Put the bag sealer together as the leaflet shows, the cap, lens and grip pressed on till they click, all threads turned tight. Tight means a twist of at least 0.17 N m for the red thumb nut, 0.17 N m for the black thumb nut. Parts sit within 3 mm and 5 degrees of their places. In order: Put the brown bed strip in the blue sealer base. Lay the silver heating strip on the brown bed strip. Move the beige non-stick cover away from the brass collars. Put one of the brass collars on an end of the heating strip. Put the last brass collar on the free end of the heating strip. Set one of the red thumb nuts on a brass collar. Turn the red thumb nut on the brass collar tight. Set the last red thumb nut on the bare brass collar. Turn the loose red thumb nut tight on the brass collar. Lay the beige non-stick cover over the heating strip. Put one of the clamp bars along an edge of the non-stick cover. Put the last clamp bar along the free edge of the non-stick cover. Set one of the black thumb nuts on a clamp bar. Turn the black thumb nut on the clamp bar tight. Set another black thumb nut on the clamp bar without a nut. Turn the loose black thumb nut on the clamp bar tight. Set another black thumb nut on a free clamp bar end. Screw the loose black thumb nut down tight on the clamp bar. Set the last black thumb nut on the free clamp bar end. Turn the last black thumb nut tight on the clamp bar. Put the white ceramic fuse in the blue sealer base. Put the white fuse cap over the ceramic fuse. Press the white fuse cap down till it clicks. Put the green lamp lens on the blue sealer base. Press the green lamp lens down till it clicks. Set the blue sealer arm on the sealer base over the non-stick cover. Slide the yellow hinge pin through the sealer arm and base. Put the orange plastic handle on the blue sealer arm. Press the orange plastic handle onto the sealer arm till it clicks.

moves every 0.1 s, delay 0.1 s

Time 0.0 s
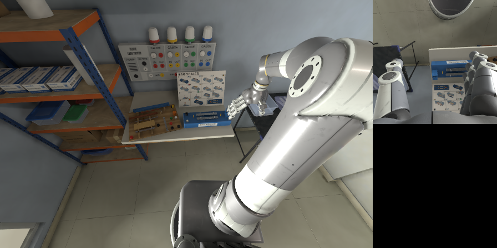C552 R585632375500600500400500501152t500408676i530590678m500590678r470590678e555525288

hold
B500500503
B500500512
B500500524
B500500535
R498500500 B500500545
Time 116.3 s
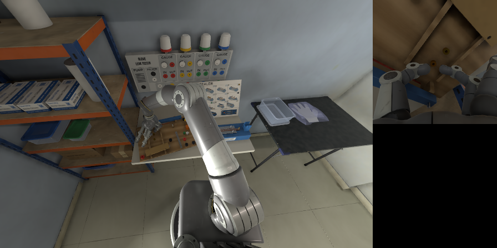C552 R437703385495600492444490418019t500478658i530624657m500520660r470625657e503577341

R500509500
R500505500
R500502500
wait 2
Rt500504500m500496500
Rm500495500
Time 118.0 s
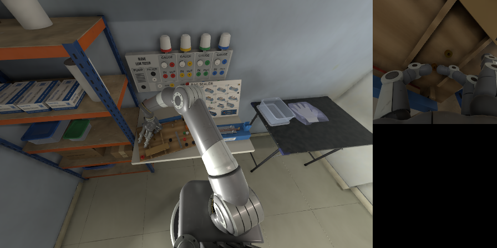C552 R437706385495600492444490418009t500482657i530610669m500514659r470609668e503578342

Ri500496502
Ri500495502r500495503
R501497500500501500500i500496502r500495503
R504491500500502500500i500495502
R510483500500504500500m500497499
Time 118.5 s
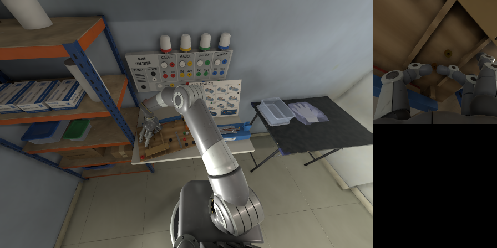C552 R437704385495600492442491419008t500482657i530603672m500514659r470601673e504576341

R517476500500507500500
R526469501500511500500
R533464501500514499500t500503499
R536463500500516499500
R538465500500517499500m500496499
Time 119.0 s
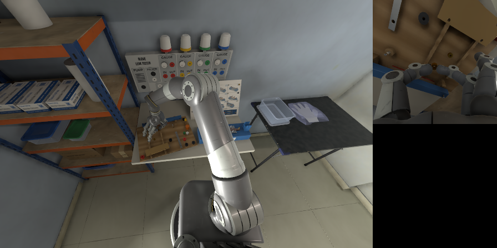C552 R452687386493600495426492434008t500483657i530600673m500514659r470600674e515559335

R541470501500517499500
R544477501500517499500
R548485501500517499500
R551492501500516499500
R552497501499516499500
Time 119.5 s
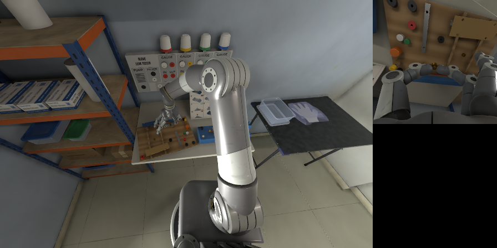C552 R478676386493600498408493461007t500483657i530600673m500514660r470600674e528545325

R553499501499517498500
R553500501500517498500
R553500501500516499500
R554500501500516499500
R554500501500517498500
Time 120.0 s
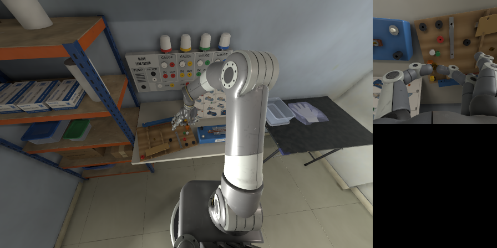C552 R508675387494600500400494493007t500483657i530600673m500514660r470600674e539540320

R553500501499517498500e511495493
R552500501500517499500i500501500r500501500
R553500501500516499500
R554500501499516499500
R553500502499517499500
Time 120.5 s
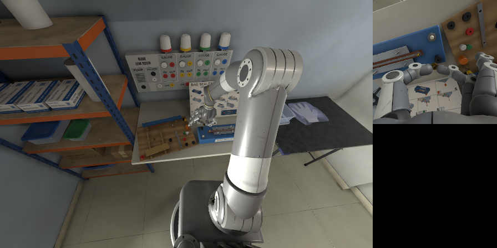C552 R537675388496600501403496526007t500483657i530601673m500514660r470601673e547538317

R553500501500517498500
R553500501500517498500t500503499i500501499r500501499
R553500501500517499500
R553500501499516499500
R553500501499516499500i500502499r500501499
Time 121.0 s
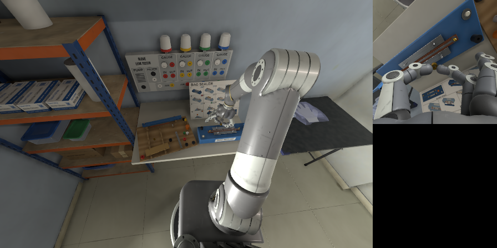C552 R567675389498600501417498556007t500483658i530602672m500514660r470602673e556539317

R552502501500517499500t500502499i500503499r500502499
R551504501500516499500i500504498m500497498r500504498
R544506501500514499500i500504498r500505497
R536509501500513499500i500504498m500497499r500505497
R524509501500509499500i500504498r500504497
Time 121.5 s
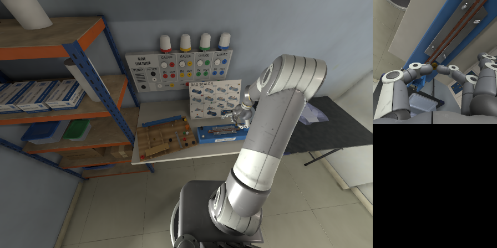C552 R593678390500600500437500578007t500483658i530607670m500514660r470607670e565544321

R514508500500505499500
R506504500500502499500
Ri500501499r500502499
Rt500501500i500502498m500498499r500503499
R499500500500500500500i500504497r500504498
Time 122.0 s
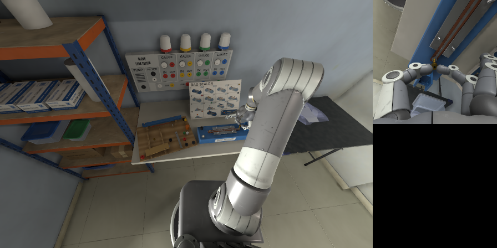C552 R597680390500600500441500581007t500483658i530610668m500514660r470611667e566546322

Ri500505496m500499499r500504497
R500502500i500506496r500504497
R500504500501500501500r500504497
R500506499i500504497r500504497
R500508499
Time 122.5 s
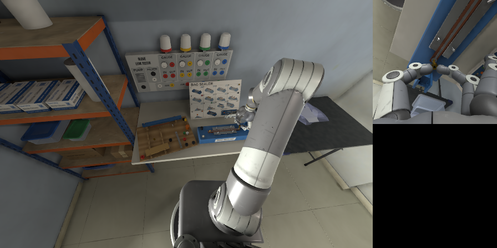C552 R597682389499600501441499581007t500483658i530617663m500514660r470617663e567547322

R500508500501500500500i500500501m500498499r500501500
R500508500r500499501
R500507499i500497502r500497502
R500507500i500498501r500499501
R500506500r500499501
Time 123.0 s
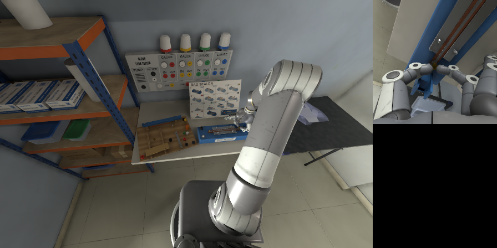C552 R597686390499600501441498581007t500483658i530615664m500514660r470616664e568548324

R500504500i500499500r500499501
Ri500500501r500501499
R500500500
hold
Ri500503498r500499500
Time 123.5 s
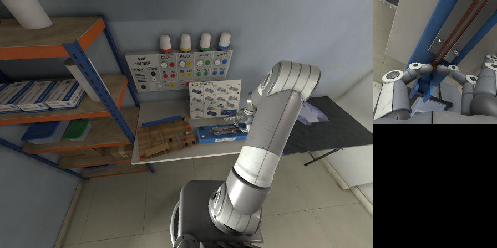C552 R597688390499600501441498581007t500483658i530616665m500514660r470618663e568549324

Ri500503498r500499501
Ri500501499m500499500
Rt500499500i500499501m500501500r500501500
Rt500497500m500502500
Rt500496500m500504500
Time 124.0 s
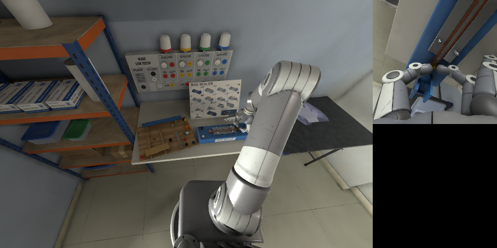C552 R597688390499600501441498581009t500482658i530616665m500514660r470618663e568549324

Rt500493500i500504496m500508500r500504497
Ri500506495
Ri500505496r500505496
Rr500505496
Ri500505495m500501500
